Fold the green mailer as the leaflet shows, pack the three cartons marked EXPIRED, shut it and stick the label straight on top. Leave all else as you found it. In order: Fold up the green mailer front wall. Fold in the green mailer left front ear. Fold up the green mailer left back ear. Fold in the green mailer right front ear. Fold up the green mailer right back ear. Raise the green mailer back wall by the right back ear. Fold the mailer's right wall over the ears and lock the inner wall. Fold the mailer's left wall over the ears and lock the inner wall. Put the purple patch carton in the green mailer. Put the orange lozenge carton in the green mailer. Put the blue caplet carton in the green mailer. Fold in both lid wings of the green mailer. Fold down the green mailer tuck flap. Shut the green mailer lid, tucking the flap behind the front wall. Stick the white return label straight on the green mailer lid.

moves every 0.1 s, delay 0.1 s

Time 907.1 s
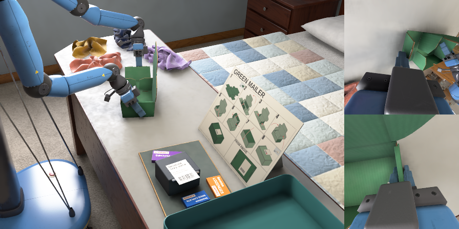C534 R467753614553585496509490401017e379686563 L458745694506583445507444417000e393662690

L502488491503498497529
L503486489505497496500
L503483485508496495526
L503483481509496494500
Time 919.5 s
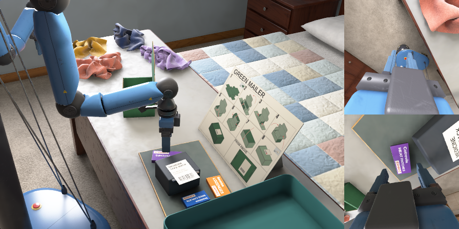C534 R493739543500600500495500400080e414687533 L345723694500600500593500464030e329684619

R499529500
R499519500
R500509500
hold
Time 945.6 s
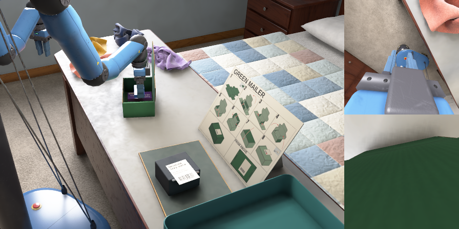C534 R463744641501600500508500400084e429678569 L345723694500600500593500464030e329684619

R500517500500500500510
R500508500
hold
hold
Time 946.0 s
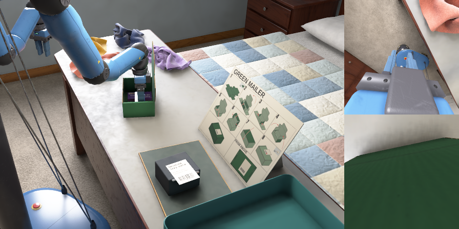C534 R463751642501600500508500400084e430677570 L345723694500600500593500464030e329684619

hold
hold
hold
hold
hold
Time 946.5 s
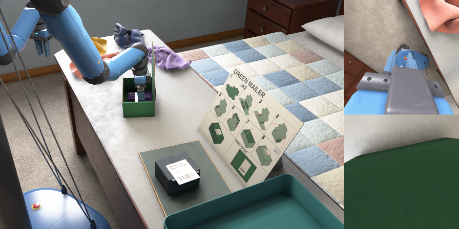C534 R463751642501600500508500400094e430677570 L345723694500600500593500464030e329684619

hold
R500473500
R498446498
R493439490
R485447480
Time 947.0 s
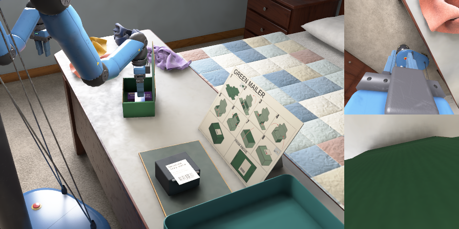C534 R463736641501600500508500400094e429678569 L345723694500600500593500464030e329684619

R475465466
R469482457
R479492470
R493498490
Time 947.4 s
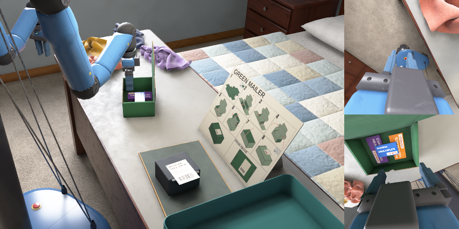C534 R452723626501600500508500400094e422683556 L345723694500600500593500464030e329684619

R499500499
hold
R500500500
B500504494
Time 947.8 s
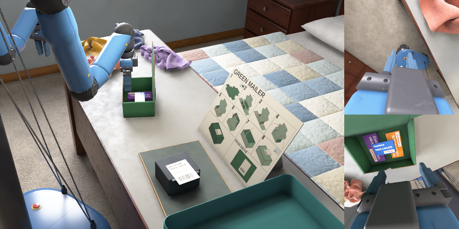C534 R451723626501600500508500400094e421684554 L345723695500600500593500464030e329684619

B501510484
B502517473
B504524463
B505531454
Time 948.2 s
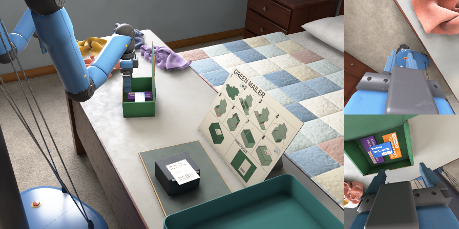C534 R452722623500600500502500400094e418684554 L351722698500600500591500458030e330684622

B505536446
B506540438
B507544432
B508546427
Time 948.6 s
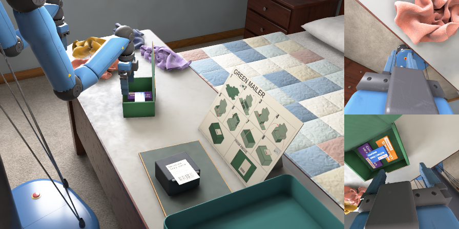C534 R452722617501600500484500401094e407684555 L365723709500600500582500443030e332684637

B509548424
B509549423
B509549423
B509548425
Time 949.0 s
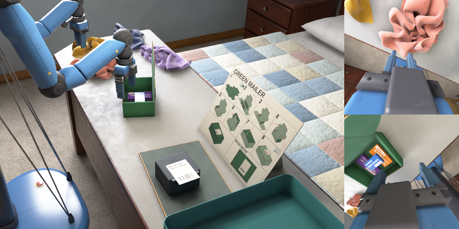C534 R451723610500600500462500408094e393684559 L388723719500600500567500425030e338684657

B508546429
B507542434
B506537440
B505533448
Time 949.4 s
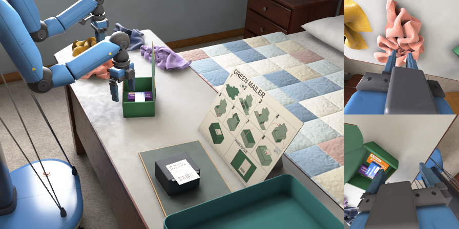C534 R449722603500600500443500418094e381684566 L411723724500600500549500413030e349684674

B504527457
B503521467
B502515477
B501508488
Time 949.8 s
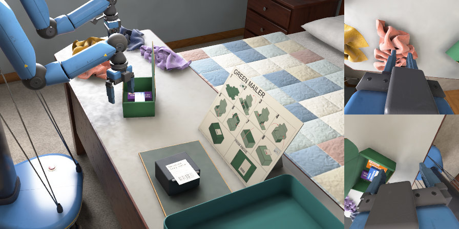C534 R447723599500600499433500426094e375684572 L424723724500600500538500407030e358684683

hold
hold
R505501496500500500460 L515496487496516492500 B500500500
R510502495500500500460 L531494475491532485500
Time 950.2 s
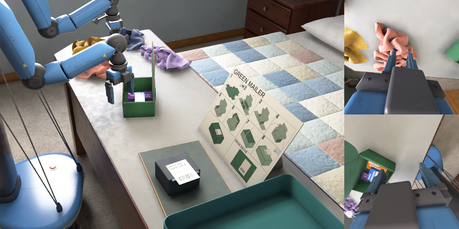C534 R447723599500600500432500427094e374684573 L427722723501600499534498406030e359684684

R512502495500500500460 L536494472489537483500
R512502496 L536494473488538482500
R512502495 L536493472488538481500
R511501494500500500460 L536493471489537481500
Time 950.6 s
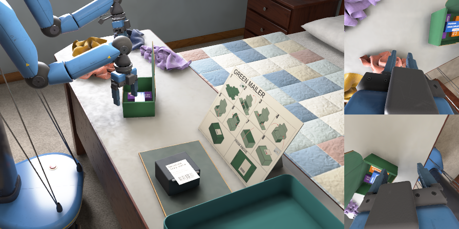C534 R452724596500600500432500427075e377683573 L442720711520595475475481405030e362683685

R512500495500500500462 L536493471489537481500
R512500496 L536493472489537482500
R513500497 L536493472489538482500
R513499498 L535493473489537482500
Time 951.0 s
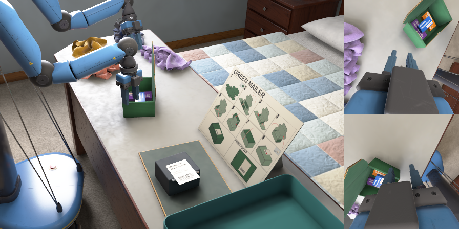C534 R457724594500600500432500427035e382681573 L458717698523582447423482439030e373679690

R511498499500498499500 L531494476490532484500
R509497500501496498500 L528494478491529486500
R509497500502491496500 L522495482493524488500
R510496501505477490500 L512496490497513493500
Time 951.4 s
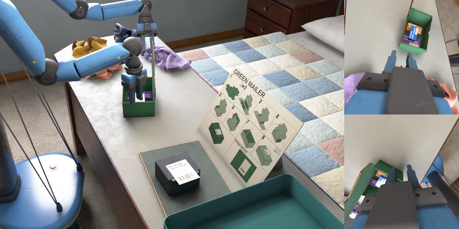C534 R463723594502600501436502423030e385680574 L472715687509568428401497484030e392666696

R511495501508465485500
R511494501508460483500
R511494502508460482500
R511495503509460482500
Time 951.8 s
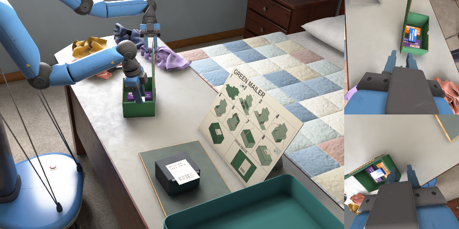C534 R468721595520596518485521403030e380682571 L473714686507567426400500491030e397661698

R511495503509459483500
R512495503508459483500
R512494503508459483500
R511494503508459482500
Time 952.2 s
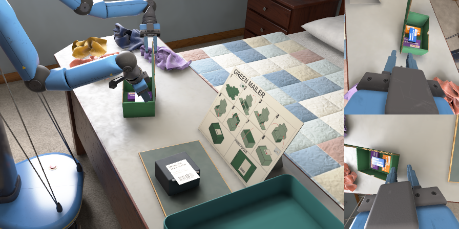C534 R473719596524586545550528418030e379683567 L473714686507567426400500491030e397661697

R511494503509460482500
R511494503509460483500
R511493502508459483500
R512494502508459482500
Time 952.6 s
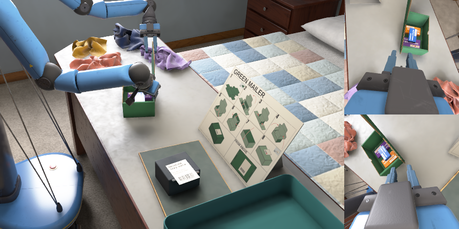C534 R478716597510573567593517468030e390678563 L473714686507567426400500491030e397661697

R510495502507464484500
R505496501504480491500
hold
hold
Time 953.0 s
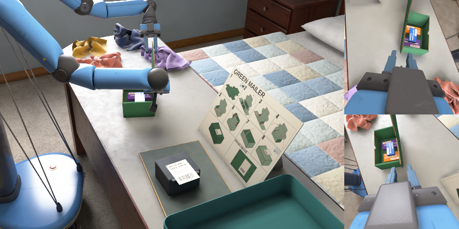C534 R481715598493567574600500509030e406669561 L474715686507567426400500491030e397661697

hold
hold
R500501501
L500500500
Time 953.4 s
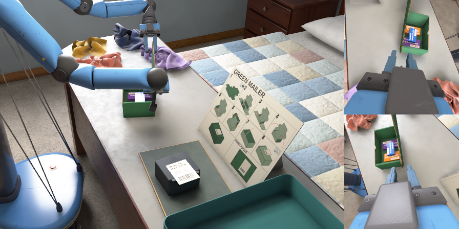C534 R481714598493567574600500509030e405669561 L473714686507567426400500491030e397661697

hold
R499500500
L499499500
hold
R500503503 L500503497
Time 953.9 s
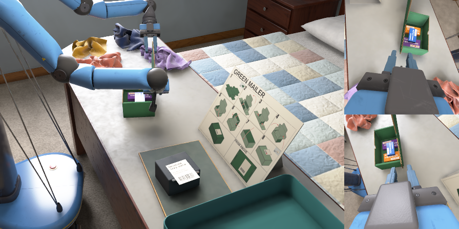C534 R481715598493567574600500509030e405669561 L473714686507567426400500491030e397662697

R498512515 L502514486499500500500
R497518523 L503521478
R498515519 L502517482
R499508510500500499470 L500509490500500500470
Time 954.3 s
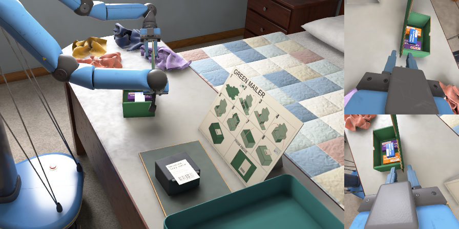C534 R480720604493567574600500509030e405670563 L474720680507566426400500491030e398662695

R500503504 L499503495
L500500499
hold
hold
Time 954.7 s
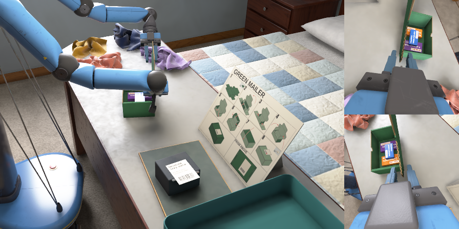C534 R480722607494567574600500509030e405670564 L474722678506566425400500491030e398662694

hold
hold
hold
R499500500500503500500 L499500500500497500500
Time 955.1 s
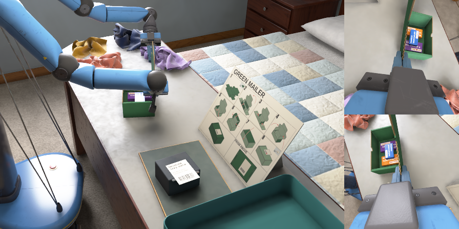C534 R480722607494567574600500509006e405670564 L474722678506566426400500491006e398662694

R495500500500512500500 L495500499500488500500
R491500500500520500500 L492500498500480500500
R488501501500524500500 L489501497500475500500
R487501504500530500500 L488501494501470500500
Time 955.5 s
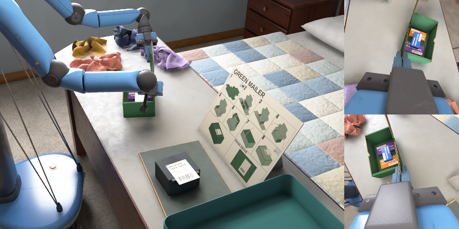C534 R478722607510567573599500488006e395676564 L472722677522567429404500470006e388671691

R487501506500535501500 L487501492500465500500
R487501508500536501500 L488500489500464500500
R488501510500535500500 L490500488500465500500
R489501511500534500500 L492501487500465500500
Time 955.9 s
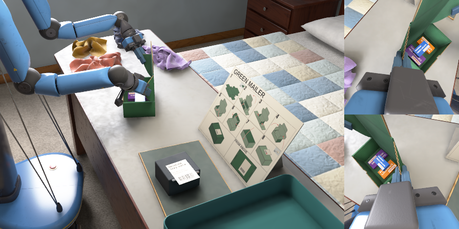C534 R472722609545568559580500439006e370685566 L467722674555567450432500426006e362684680

R491501511500533500500 L494500487500467500500
R494501511500530500500 L496501487500470500500
R495501512500528500500 L498501488500471500500
R496501512501528499500 L498501488499472499500
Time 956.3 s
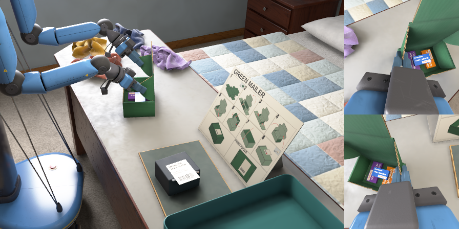C534 R469722613567568531542500409006e355687566 L464722669572567482475500403006e344687673

R496502511501527497500 L498502488499473497500
R496503510501525494500 L497503489500475494500
R493506506502517488500 L494506493500484487500
R490509502502506482500 L491508497501494481500
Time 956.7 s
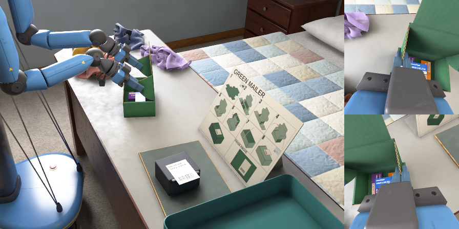C534 R467723617579561503504500400006e356687568 L463723665578561511514500401006e339687672

R490509500502500482500 L489509498501499482500
R492508500501499485500 L492507498501501485500
R494507500501500488500 L494507499501501488500
R495508500501500489500 L495507500501500489500
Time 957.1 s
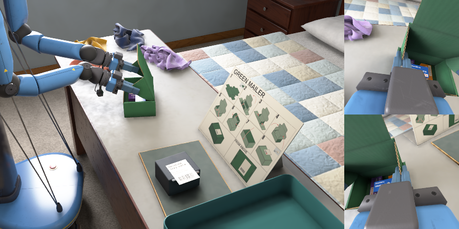C534 R463726617592539503502502400006e351687564 L459726664591539514516498401006e330686674

R497507500501500489500 L496507500501499489500
R497506500501500490500 L497506500501500490500
R497505499501500491500 L497505500501500492500
R497505500501500491500 L497505499501500492500
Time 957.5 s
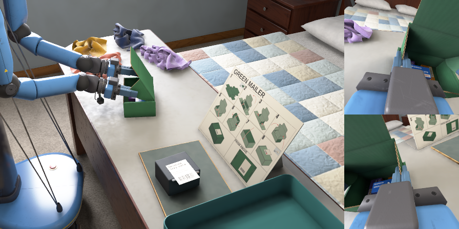C534 R461729617597524504503503400006e350687563 L457729664596524514515497401006e329686675

L498503499500500494500
R499501501500500498500 L500501499
hold
hold
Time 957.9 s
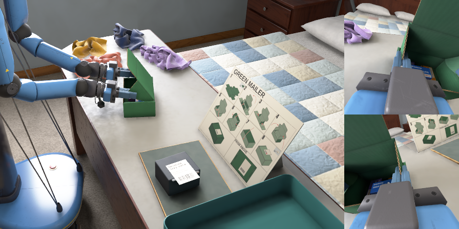C534 R461730617598518504503504400006e351687564 L457731664597517514515496401006e329686675

L500499500501500500516
hold
hold
hold
hold
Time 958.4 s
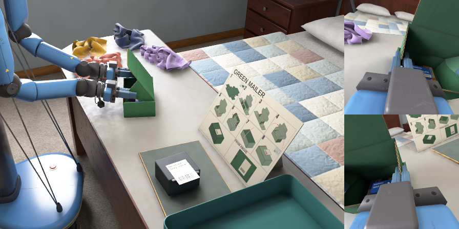C534 R461730617598518504503504400006e351687564 L457730664597517514515496401019e329686675

L500500500
L499500500
L483501499
L465502498500499500500
L468497505503502503500
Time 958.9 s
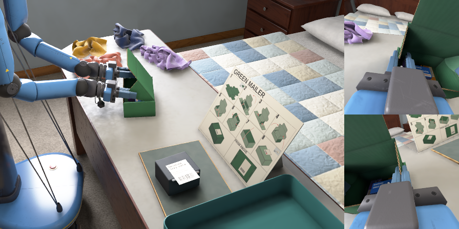C534 R461730617598518504503504400006e351687564 L456730664597517514515497401022e327686676

L483489516508507507500
L492486518509508507505
L497489510506506504500
L500493503504504503510
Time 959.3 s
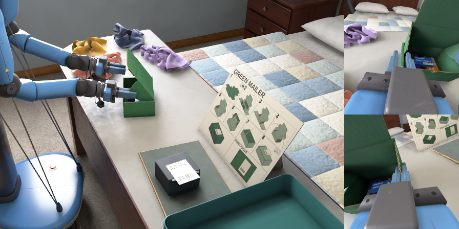C534 R460730617598518504503503400006e351687564 L444727669597524509508506400022e314683677

L500495501504504503500
L500496502504504503505
L500496502504503503500
L500496502504503503505
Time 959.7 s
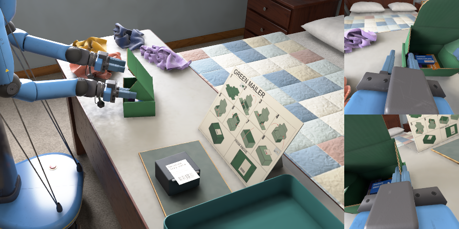C534 R460730617598518504503503400006e351687564 L444725670596528504501512401037e312683675

L499496502504503503500
L499496503504503503510
L500495503505505504500
L500494502505505504510
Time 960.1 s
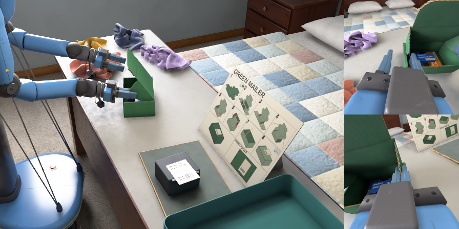C534 R460730617598518504503503400006e351687564 L444723671595532502496518402052e311682673

L499493502506506504500
L499493503507507506500
L501486503512512510500
L502477502519518515500
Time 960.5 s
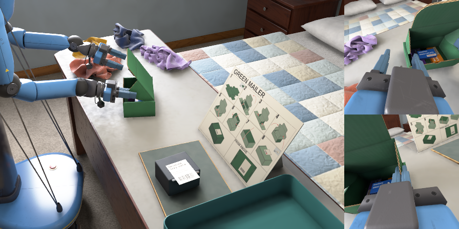C534 R460730617598518504503504400006e351687564 L443721672592538498487525404062e311682671

L503472501523522519500
L507473502524523520500
L512474503525524521500
L519476503527525522500
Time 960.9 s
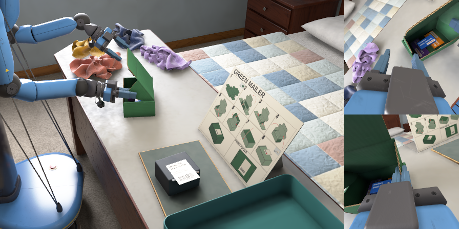C534 R460730617598518504503503400006e351687564 L445709673576564487449545427062e322685670

L524477502528526523500
L528482498528526523500
L530487493525523522500
L528492485515514514500
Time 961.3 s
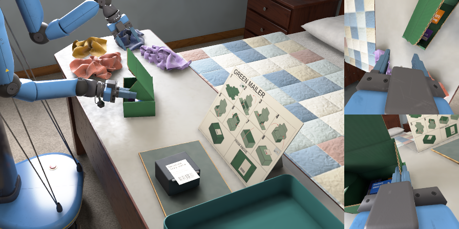C534 R460730617598518504503504400006e351687564 L455700673545589496414543474062e357685673

L524496478
L516499473501500500500
L509499469
L505500466
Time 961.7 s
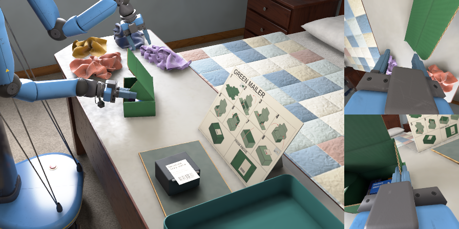C534 R461730617598518504503504400006e351687564 L465697664534594503406534490062e375680669

L502500467
L489504479499500502500
L477508492499500504500
L476516498499500504500
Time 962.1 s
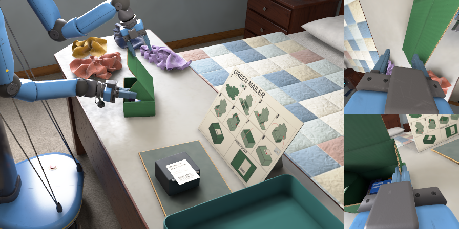C534 R461730617598518504503503400006e351687564 L465698651533594503406533490062e375679664

L481523499499500505500
L489529499500501506500
L497532499500501507494
L503529500499500508500
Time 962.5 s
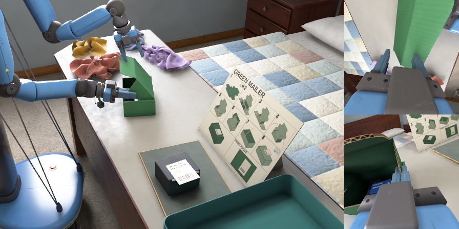C534 R460730617598517504504504400006e351687564 L457705651527596502404527490062e370681665

L506524501499500508484
L506520501499500509500
L505514501499500508487
R500499500 L503510501499500506500
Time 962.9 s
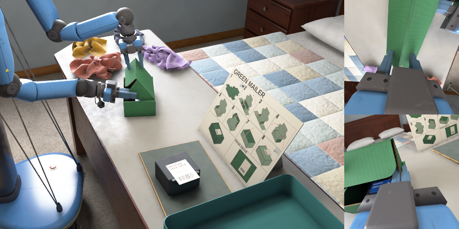C534 R461731617598518504503504400006e351687564 L458716651513599501401513490046e375679665

L502507501
L501507501
hold
hold
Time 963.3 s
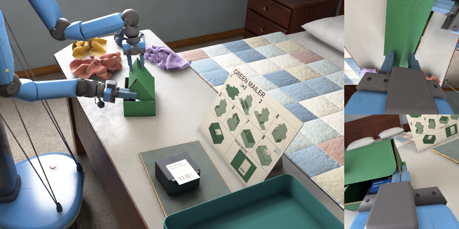C534 R461731617598518504503503400006e351687564 L459718651508600500401508490041e378678665

hold
hold
hold
R500500500 L500500500500500500500
hold
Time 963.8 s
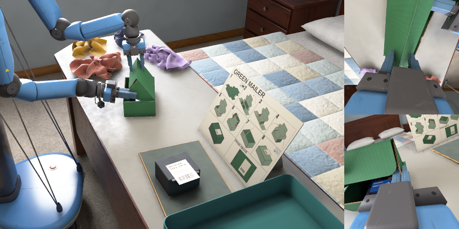C534 R461730617598518504503503400006e351687564 L459718651508600500401508490041e378678665

R500500500
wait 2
L500503502
L499505502501499501500
L499505502
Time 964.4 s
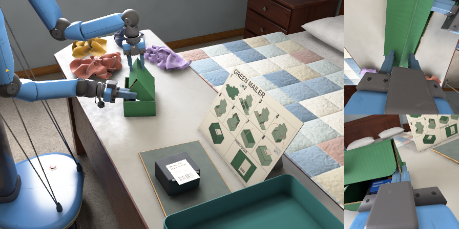C534 R461731617598518504503503400006e351687564 L459718651508600500401508490041e378678665

hold
hold
R500500500500500500516
hold
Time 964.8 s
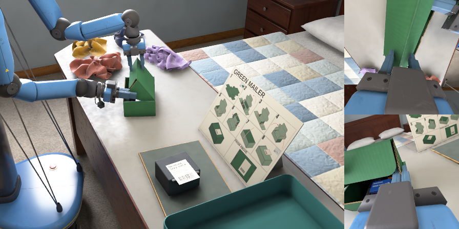C534 R460731617598517504503503400006e351687564 L459718651508600501401508490041e378678665

hold
hold
hold
hold
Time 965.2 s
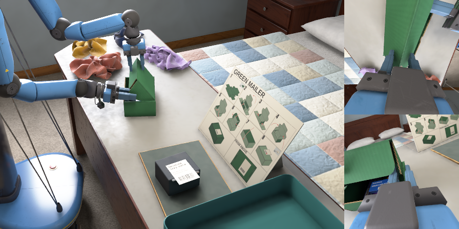C534 R460731617598517504503503400022e351687564 L459718651507600501401507490041e378678665

R491500502
R473501503500501500500
R469500495500502500500
R482498480
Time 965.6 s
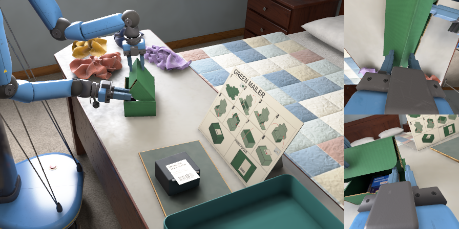C534 R453731617598517503502503400022e349687562 L459719651507600501401507490041e378678665

R496496474500500505518 L499505501500500498500
R501495480499500514500 L497508502500501493500
R502493486498499519500 L496510502501501489500
R502492488499499521500 L496511503501501487500
